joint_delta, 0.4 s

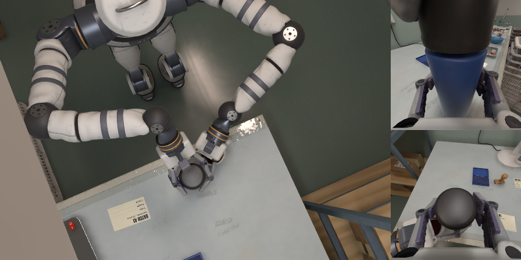R joints 146 21 78 97 78 70 73, 553 -29 236, 70 10 -71, 14 -99 0, 70. L joints -66 143 -102 104 18 14 73, 551 -38 130, 56 -78 -27, -81 -59 0, 71. Torso joints 372. Camera 563 -15 1378, -11 4 -99, 40 92 -1

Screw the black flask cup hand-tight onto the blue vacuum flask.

R519386471412514626674491 L505503497501502505498490
